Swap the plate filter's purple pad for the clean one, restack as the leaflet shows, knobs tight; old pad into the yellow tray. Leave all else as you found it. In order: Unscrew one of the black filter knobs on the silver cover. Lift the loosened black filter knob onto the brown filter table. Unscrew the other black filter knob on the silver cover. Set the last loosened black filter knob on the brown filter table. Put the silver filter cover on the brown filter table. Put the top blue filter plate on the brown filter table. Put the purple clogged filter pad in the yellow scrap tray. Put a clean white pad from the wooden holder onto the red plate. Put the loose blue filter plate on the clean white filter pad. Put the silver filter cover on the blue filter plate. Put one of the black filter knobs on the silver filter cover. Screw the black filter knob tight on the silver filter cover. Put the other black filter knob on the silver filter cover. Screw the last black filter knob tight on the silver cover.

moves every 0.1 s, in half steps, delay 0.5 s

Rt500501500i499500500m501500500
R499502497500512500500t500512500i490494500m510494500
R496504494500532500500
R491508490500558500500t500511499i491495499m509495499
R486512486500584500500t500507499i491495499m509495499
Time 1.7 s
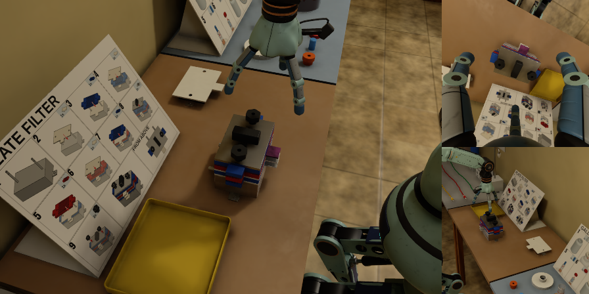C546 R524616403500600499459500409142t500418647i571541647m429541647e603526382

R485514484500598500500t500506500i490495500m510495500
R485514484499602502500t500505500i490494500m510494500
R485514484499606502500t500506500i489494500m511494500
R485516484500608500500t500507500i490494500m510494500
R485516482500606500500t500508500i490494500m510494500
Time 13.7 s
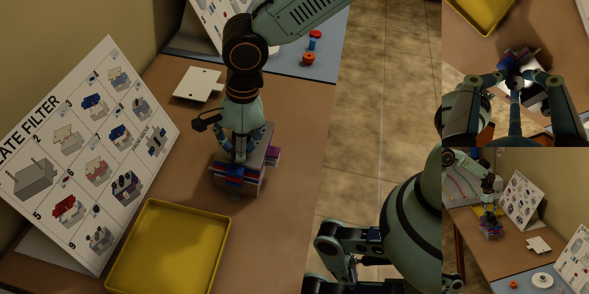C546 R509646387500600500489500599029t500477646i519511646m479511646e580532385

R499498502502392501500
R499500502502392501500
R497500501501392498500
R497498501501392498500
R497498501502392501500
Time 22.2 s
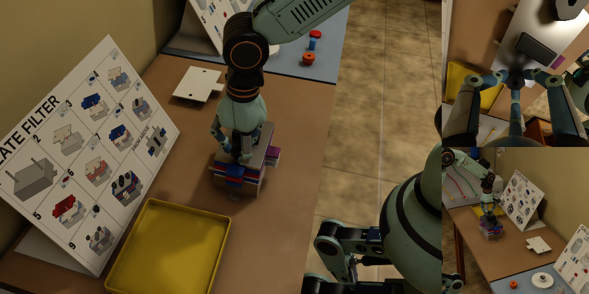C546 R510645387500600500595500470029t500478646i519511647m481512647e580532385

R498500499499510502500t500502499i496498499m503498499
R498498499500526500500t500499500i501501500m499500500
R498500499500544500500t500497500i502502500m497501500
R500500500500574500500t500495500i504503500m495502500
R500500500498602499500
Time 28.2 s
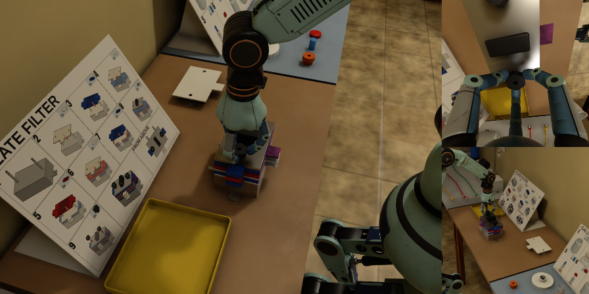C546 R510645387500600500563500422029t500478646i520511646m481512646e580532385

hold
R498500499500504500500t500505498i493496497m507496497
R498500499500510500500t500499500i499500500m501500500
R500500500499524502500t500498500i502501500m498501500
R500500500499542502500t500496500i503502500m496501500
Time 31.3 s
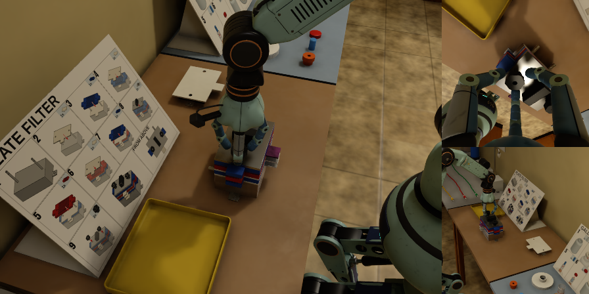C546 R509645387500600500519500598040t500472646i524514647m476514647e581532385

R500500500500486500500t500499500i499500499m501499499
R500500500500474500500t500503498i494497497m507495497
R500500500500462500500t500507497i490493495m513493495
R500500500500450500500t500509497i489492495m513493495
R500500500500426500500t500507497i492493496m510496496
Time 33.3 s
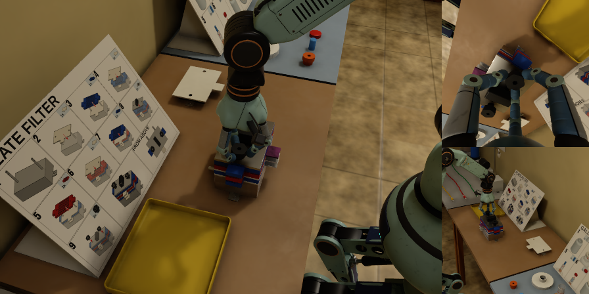C546 R509645387500600500401500513029t500477646i519510646m480511646e581532385

R497498501501392498500
R497500501502392501500
R497498501502392501500
R499498502500392500500
R497500501500390500500
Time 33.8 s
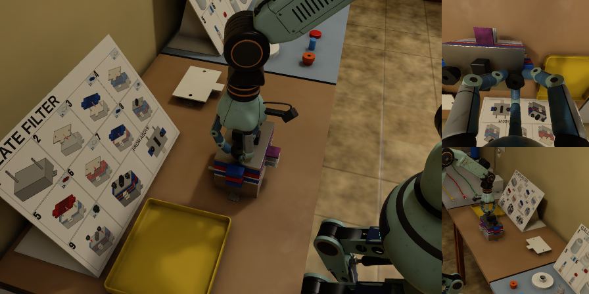C546 R510645387500600500438500421029t500477646i520510646m481511646e581532385

R497498501502392501500m511492495
R498498499502392501500
R498498499500400500500
R499498502500438500500
R499496502
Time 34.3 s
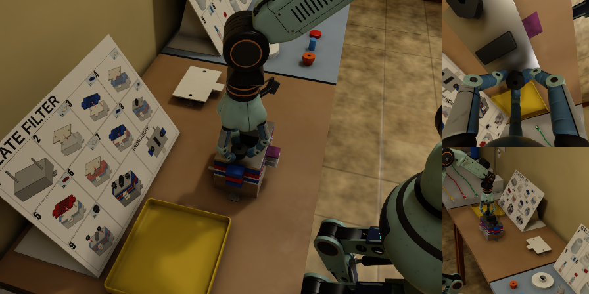C546 R510645387500600500536500407029t500477646i520510646m481512646e581532385

R498496499
Rt501508497i489493495m509493496
Rt501507497i490494495m506494497
Rt501508497i489493495m507493496
R500496500t501510496i487492494m510492495
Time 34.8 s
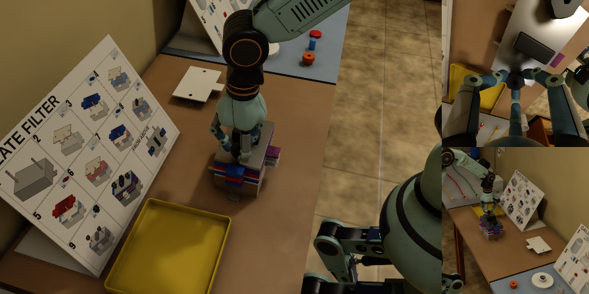C546 R510644387500600500595500469029t500478646i520510646m481512646e581532385

R503486499500506500500t501510496m511491495
R508476496500518500500t501510496m511492495
R520482490500548500500t501507497i491494495m506495497
R531494486499580502500t501507497
R538500482497596501500t501509497i490493495m508494497
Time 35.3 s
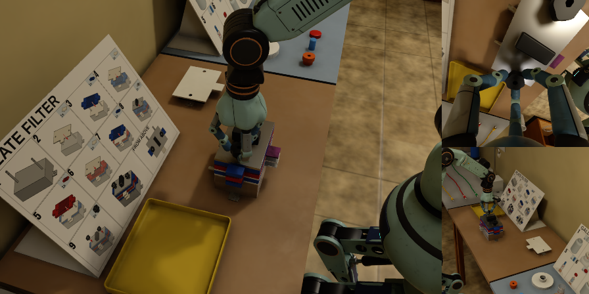C546 R509644387500600500595500470029t500477646i520510646m480512646e581532385

R541500481498602499500t501510496i489492495m510493496
R541500481499604497500t501511496i488492494m512493495
R540500483498602499500t501511495
R540500483500604500500t501511496
R541500481500604500500t501511496
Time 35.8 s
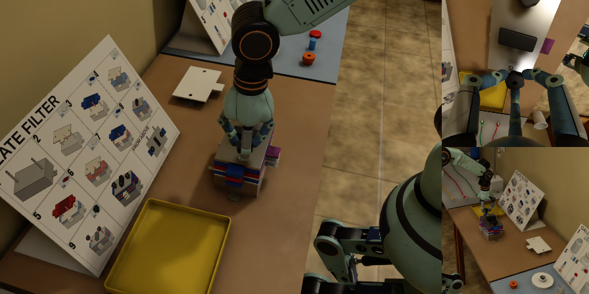C546 R513640385499600500579501438029t500477646i519510646m480511646e587530384

R541500481498602499500
R541500481498602499500
R538504482498604499500
R536510483498600499500
R529534485498578499500
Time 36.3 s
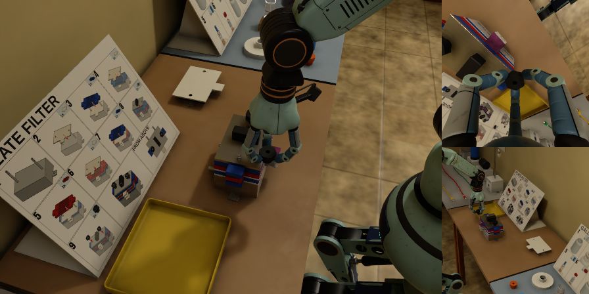C546 R525640380499600500492500400029t500477646i519510646m480511646e596527383

R521560489498554499500
R510584495498528499500
R503594499
R501588498500500500500
R500568500t501511495i488491494m510492495
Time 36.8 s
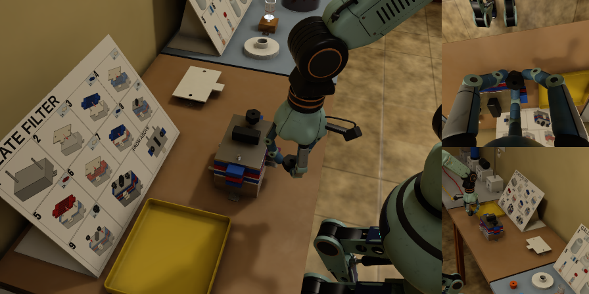C546 R536641375499600500413500450029t500477646i519510646m480511646e605526384

R500546500
R502528501
R500518500t501509496i490493495m508494496
R500516500t501507497i492494496m506495497
Rt501508497
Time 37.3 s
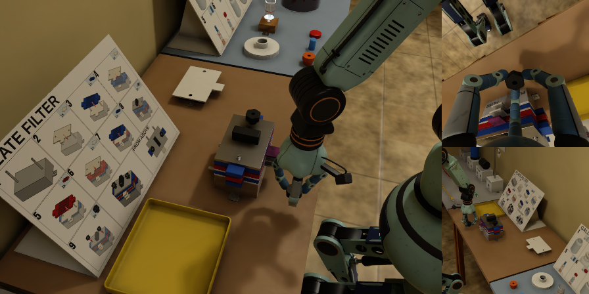C546 R539663373500600500403500474029t500477646i519510646m480511646e588529383

R500502500
Rt501509497m507495497
hold
Rt500506498i494495498m505496498
Rt500502499i498498499m502499499
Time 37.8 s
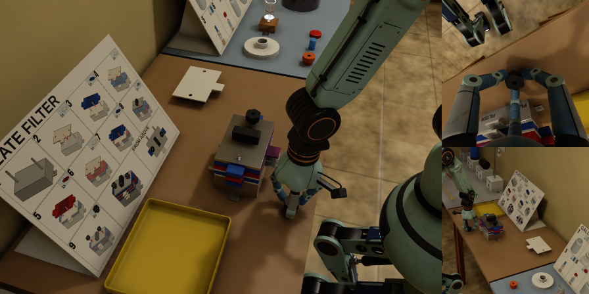C546 R539671373500600500403500474029t500477646i519510646m480511647e579532382

Rt500499500i501501500m499501500
Rt500497500i503502500m497502500
Rt500495500i504502500m495502500
Rt500492500i507505500m493504500
Rt500495500i505504500m495503500
hold
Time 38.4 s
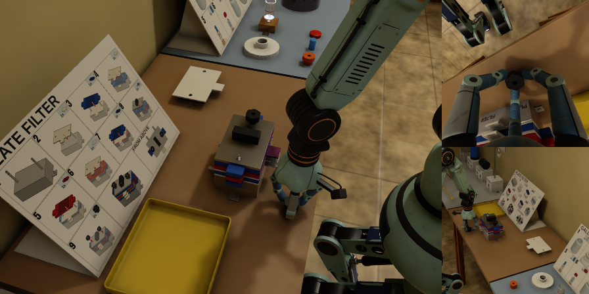C546 R539672373500600500403500474030t500476646i520510646m479511646e579532382

R500498500
R500480500
R500458500
R500432500
R500414500
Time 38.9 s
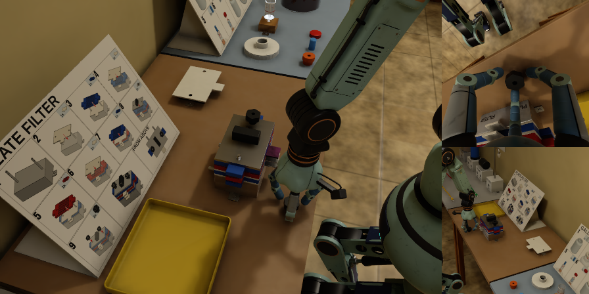C546 R539672373500600500403500474046t500469646i527515646m473515647e579532382

R501402503
R500402506500504500500t500498500i502501500m499501500
R495418515500526500500
R485438529501552498500
R479464541499576497500
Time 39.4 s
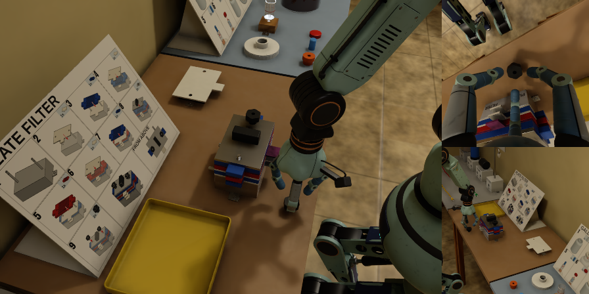C546 R539660373500600500403500474047t500469646i527515646m472515647e588529383

R476486549498592499500
R474494554500600500500
R473496556500602500500
R473498556500602500500
R474498554503600499500
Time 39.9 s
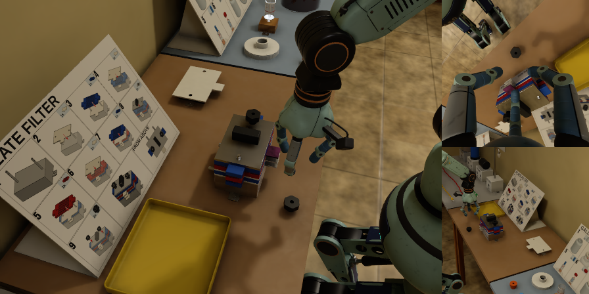C546 R537638378499600500400499501050t500467646i529516646m471516647e608526384

R473496556503602499500
R473496556502602501500
R473496556501602503500
R474496554501600503500
R477498553500596500500
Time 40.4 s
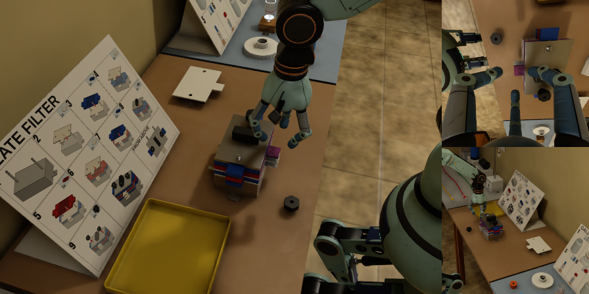C546 R529637393500600499444501583050t500467646i529516646m471516647e602526383

R479498548500586500500
R483498534502566501500
R490498522502544501500
R494498511502522501500
R499500504
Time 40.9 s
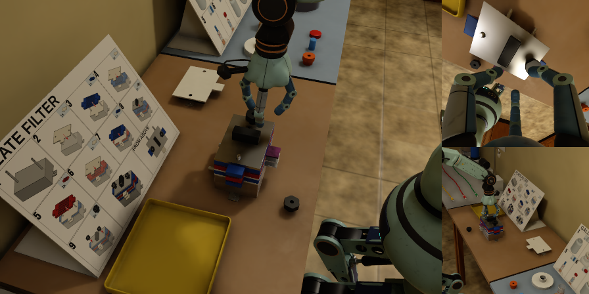C546 R522636408500600499537501593050t500467646i529516646m471516647e594528385

hold
hold
R497514501500498500500
R496528501
R496534501500498500500
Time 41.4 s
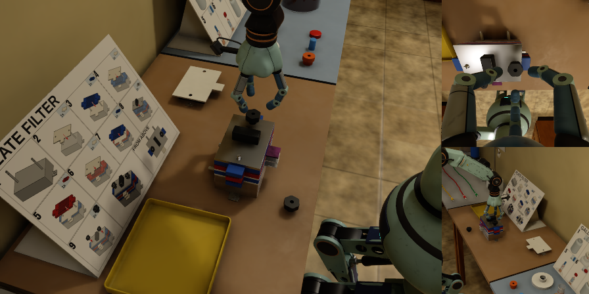C546 R519635415500600500574500567050t500467646i529516646m471516647e589530387

R497532501
R499530502
R500524500t500504500i496498500m504498500
R500514500
Rm504498500
Rt500504500i496498500m504498500
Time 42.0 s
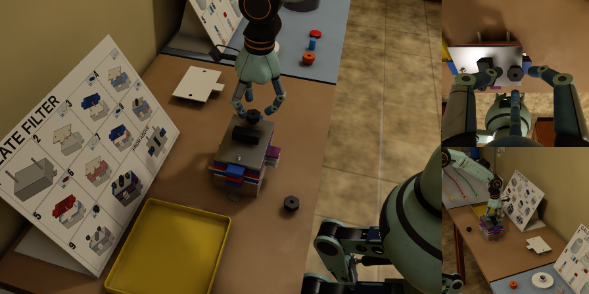C546 R518640416500600500573500568050t500467646i529516646m471516647e586531388

Rt500504500i496498500m504498500
Rt500504500i496498500m504498500
Rt500504500i496498500m504497500
Rt500504500i496498500m501500500
Rt500504500i496498500
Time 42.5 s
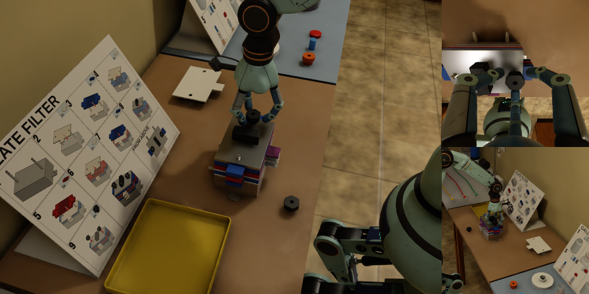C546 R518646416500600500573500568043t500470646i526514646m475515647e583532389

Rt500499500i499499500
Rt500508497i489494495m514492494
Rt500516493i480488489m523486488
R500500500500498500500t500518491i478488487m524485486
R500500500500488500500t500517492m523486487
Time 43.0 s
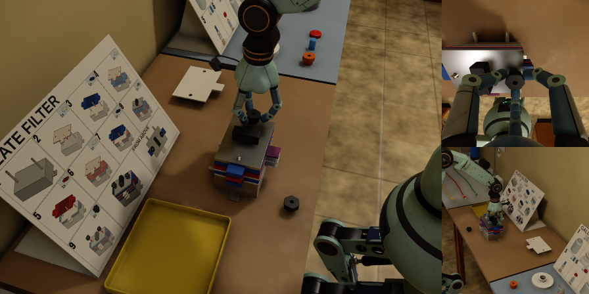C546 R518646416500600500573500568033t500476646i521512647m478513647e583532389

R500500500500478500500i480489488
R501500498500464500500
R501500498500450500500
R500500500500436500500
R500500500500426500500
R500500500501410498500
R500500500501394498500t500518492i479489488m524485486
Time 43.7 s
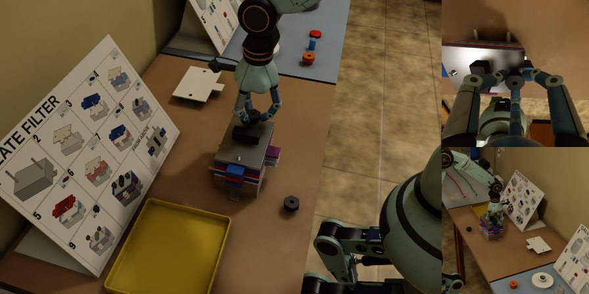C546 R518646416500600500567500574028t500478646i518510646m480512646e583532390

R502500501500388500500
R502498501500388500500t500520490i476487485m527483483
R501500503500388500500t500523488i473486482m529482480
R501500503500388500500t500524487i472485481m530481479
R501498503502388501500
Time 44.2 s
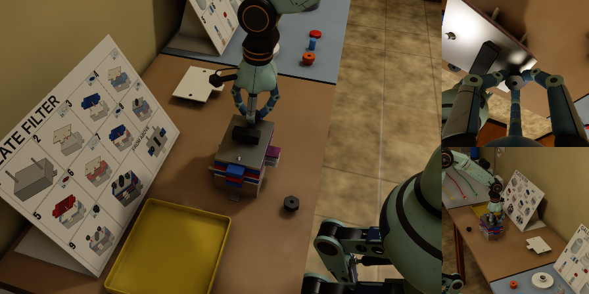C546 R518646416500600500508500600028t500478646i518510645m480512646e583532390

R499498502502388501500
R499498504500388500500
R499498504501386498500
R499498504502388501500
R499498504502388501500
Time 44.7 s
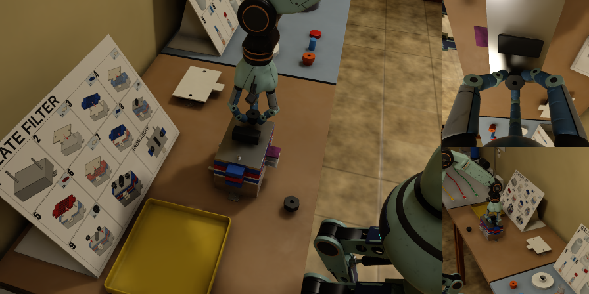C546 R518646415500600500417500555028t500478646i518510645m480512646e583532390

R497498503500388500500
R497498503500388500500
R497498503502386501500i471486482m529479480
R495498502502388501500
R495498502500388500500
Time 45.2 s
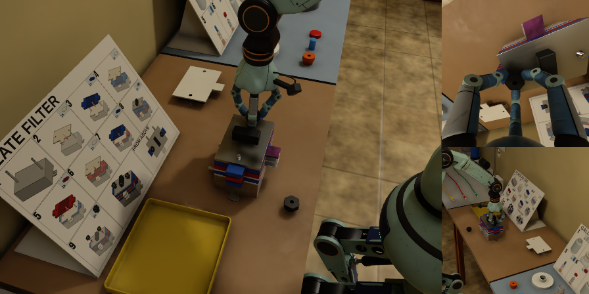C546 R518646415500600500411500454028t500478646i518510645m480512646e583532389

R496498501500388500500
R496498501502388501500
R496498501502396501500i474481481m531485480
R496498499500434500500
Rt500522488i475478481m533487480
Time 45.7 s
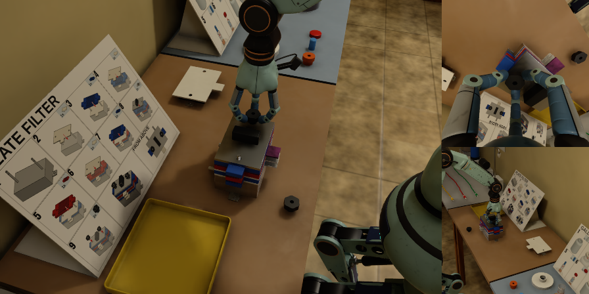C546 R519646416500600500498500400028t500478645i518510645m480512646e583532389

hold
hold
R500500500500500500500
Ri475478480m532487480
hold
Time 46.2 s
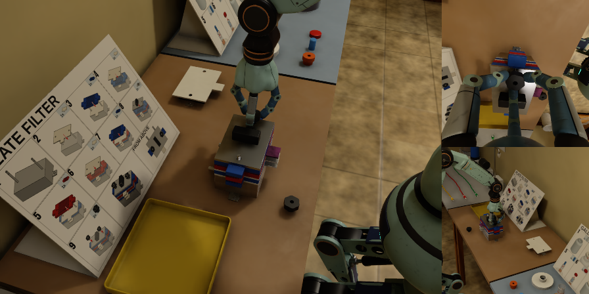C546 R518646416500600500578500438028t500479645i516514645m479508646e583532390

hold
R498500499500504500500t500514494i483487490m521492490
R498498499499510502500t500502499i497498499m504498499
R497498501499524502500t500498500i501501500m498500500
R497500501500542500500t500496500i502502500m496501500
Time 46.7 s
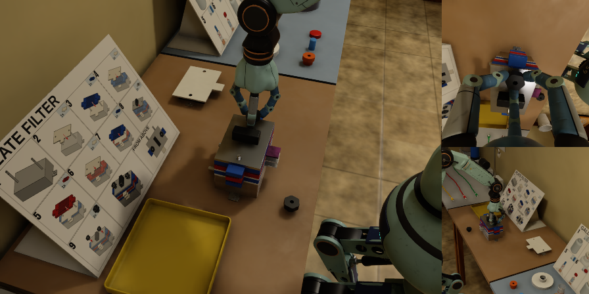C546 R518646416501600500579499439027t500478645i517513646m479509646e583532390

R498500499500574500500
R500500500500602500500
R500500500500616500500t500500499
R500500500500618500500t500501500
R500500500500618500500i499500499
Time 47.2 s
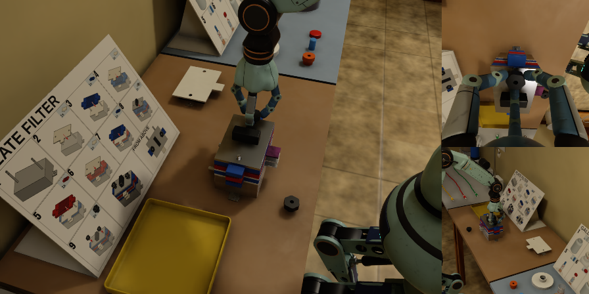C546 R518645416500600499570500429032t500477645i520514646m478511647e583532390

R500500500500618500500
R500500500499616502500
R500500500499618502500
R500500500500616500500
R500500500498616499500
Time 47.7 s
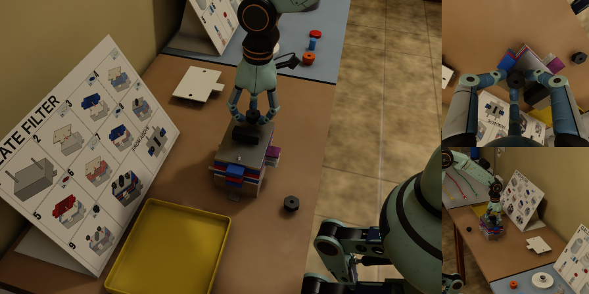C546 R518645416500600500478500402036t500475645i521515646m476511646e583532389

R500500500499618502500
R500500500499618502500
R500500500500618500500
R500500500500618500500
R498500499499618502500
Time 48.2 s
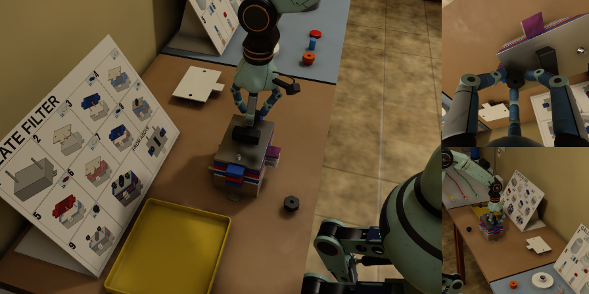C546 R518645416500600500403500476035t500475645i520515645m476511646e583532389

R500500500499616502500
R500500500497616501500
R500500500497618501500
R500500500500616500500
R500500500500616500500t500499500i502500501m499501500
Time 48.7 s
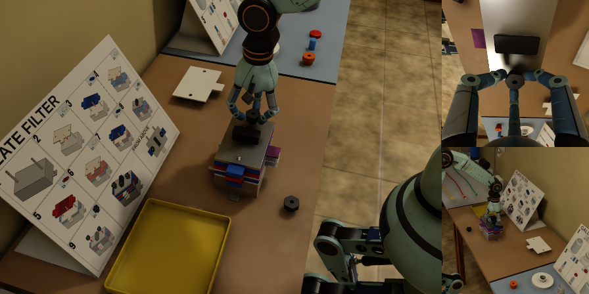C546 R518645416500600500437500578035t500475646i520515645m476511646e583532389

R500500500500616500500i503500501
R500500500500610500500t500502501i499496501m505500500
R500500500500584500500
R500500500500552500500t500503501
R500500500500522500500t500504500i496497500m500501500
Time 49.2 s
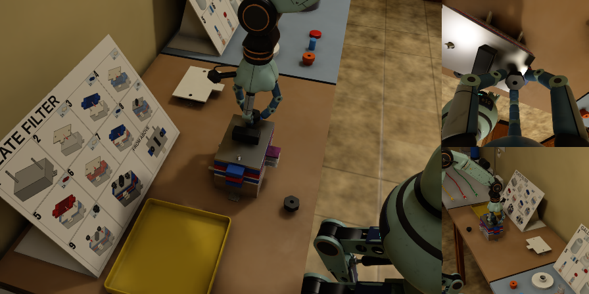C546 R518645416500600500542500591035t500475646i520515645m476511646e583532389

R500500500500502500500t500505500i500499500
R500500500500486500500t500503499i495497498m506496498
R500500500500476500500t500506497i491495496m511493496
R500502500500464500500t500507496i490494495m512493495
R500500500500448500500
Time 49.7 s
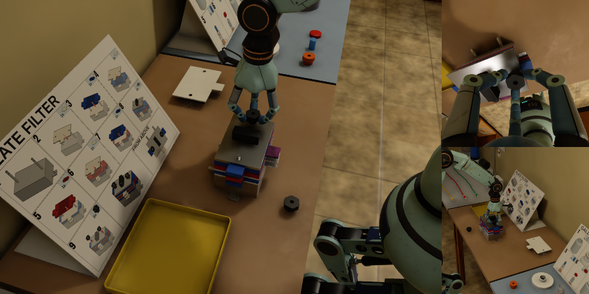C546 R518645416500600500593500536032t500477647i521512647m479513647e583532389

R500500500500424500500i491495496
R500500500500404500500
R500500500500394500500
R500500500500392500500t500509497i489494495m513494495
R500500500500392500500t500510496i488493494m514494494
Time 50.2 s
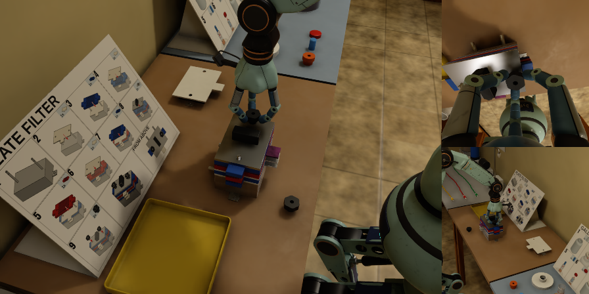C546 R518645416500600500583500556029t500478646i519511646m479511646e583532390

R499500502502392501500i487493494m515494494
R499500502502394501500
R499500502500392500500
R499500502501392498500
R499498502501392498500
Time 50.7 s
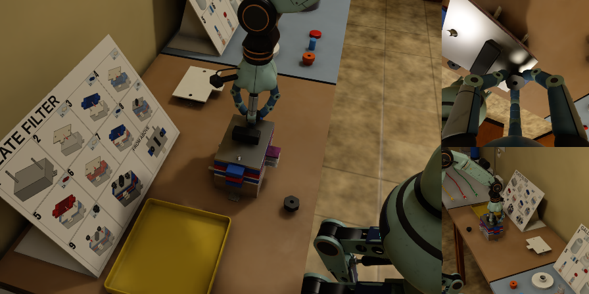C546 R518645416500600500504500600029t500478646i519511646m479511646e583532389

R499500502500394500500
R499500502500394500500
R499498502502392501500
R497500501500392500500
R497500501500392500500
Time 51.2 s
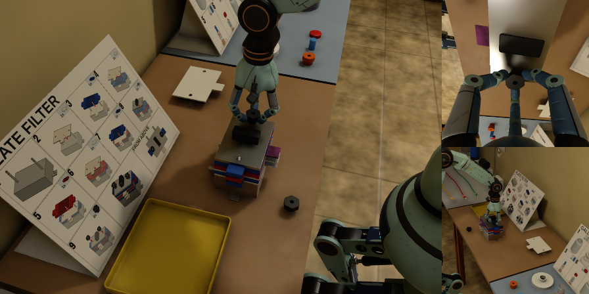C546 R518645415500600500416500554029t500478646i519510646m480511646e583532389

R497500501502392501500
R497500501502392501500
R497498501500392500500
R497498501500392500500
R497500501502390501500
